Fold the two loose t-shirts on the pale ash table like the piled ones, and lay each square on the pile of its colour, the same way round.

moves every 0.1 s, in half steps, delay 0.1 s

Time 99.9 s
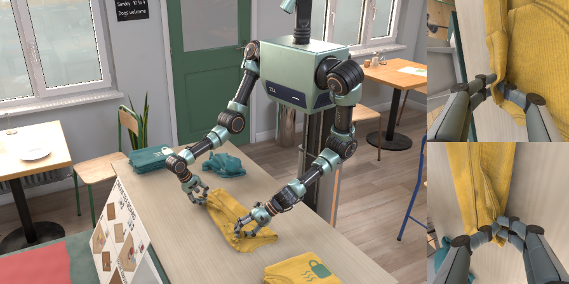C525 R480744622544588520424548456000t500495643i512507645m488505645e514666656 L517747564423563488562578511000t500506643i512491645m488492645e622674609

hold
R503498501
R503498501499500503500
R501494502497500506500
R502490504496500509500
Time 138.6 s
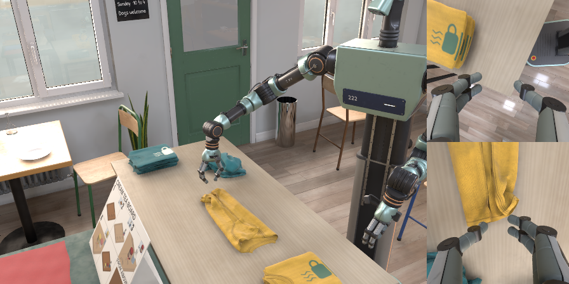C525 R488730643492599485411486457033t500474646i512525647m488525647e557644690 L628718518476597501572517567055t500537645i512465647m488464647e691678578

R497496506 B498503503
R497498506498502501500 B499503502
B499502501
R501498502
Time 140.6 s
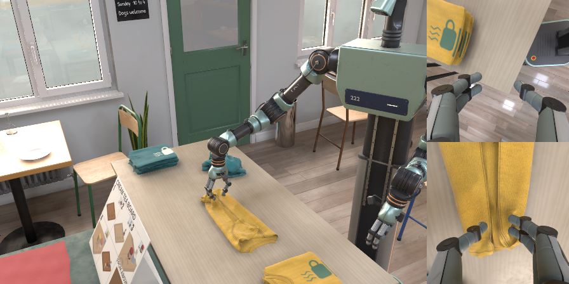C525 R497740623498600496411496454035t500473646i512526647m488526647e562660670 L631718517476597501572517567055t500537645i512465647m488464647e692678578

R517514468504498500500
R516510474504498500500
R513508477
R509504486502500499500
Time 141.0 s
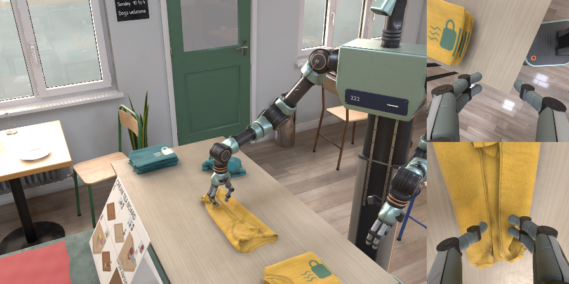C525 R500743616499600499412498453035t500473646i512526647m488526647e564664661 L631718517476597501572517567055t500537645i512465647m488464647e692678578

R504500495
hold
hold
hold
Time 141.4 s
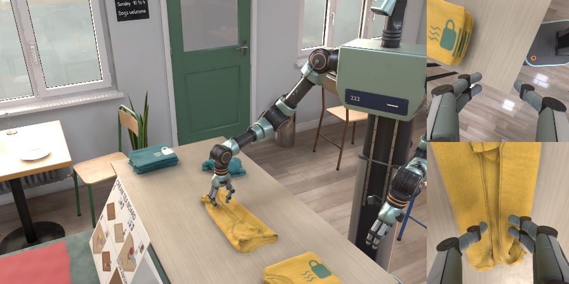C525 R501743616499600499412499453035t500473646i512526647m488526647e564664660 L631718517476597501572517567055t500537645i512465647m488464647e692678578

hold
hold
R504496503
hold
R503498501
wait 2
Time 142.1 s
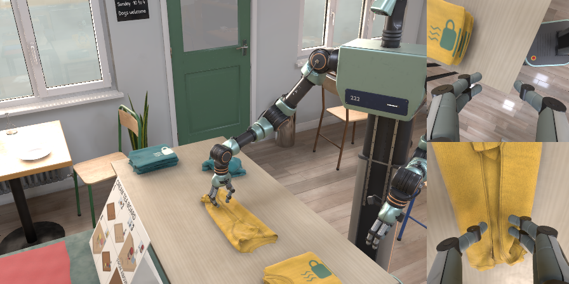C525 R501744616499600499412499453035t500473646i512526647m488526647e565664660 L631718517476597501572517567055t500537645i512465647m488464647e692678578

R503502501
R506506503
R507510505
R509512504
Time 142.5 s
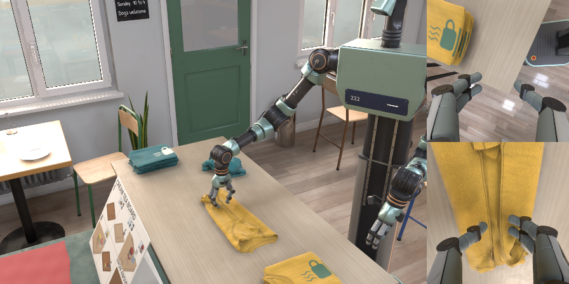C525 R501745616499600499412499453035t500473646i512526647m488526647e565665660 L630718517476597501572517567055t500537645i512465647m488464647e692678578

R509512504
R507512505
R506510503
R506510503
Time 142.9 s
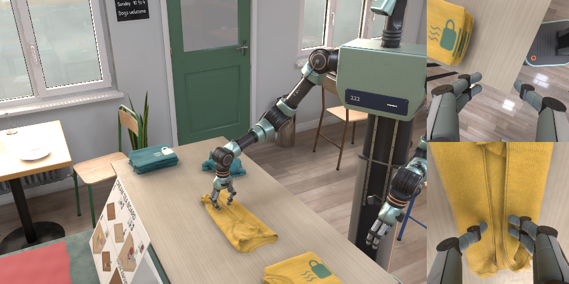C525 R502748617499600499412499453035t500473646i512526647m488526647e566665660 L631718517476597501572517567055t500537645i512465647m488464647e692678578

R505508502
R503506501
R502502499
Rt500498500i500502500m500502500
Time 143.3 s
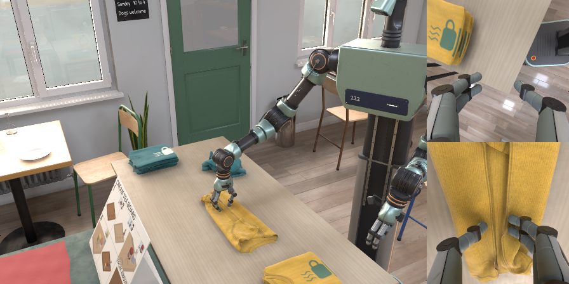C525 R503750617499600499412499453035t500473646i512526647m488525647e566665659 L631718517476597501572517567055t500537645i512465647m488464647e692678578

Ri500503500m500503500
Rt500497500
Rm500503500
Rt500496500i500504500m500504500
Rm500504500
Rt500495500i500506500m500505500
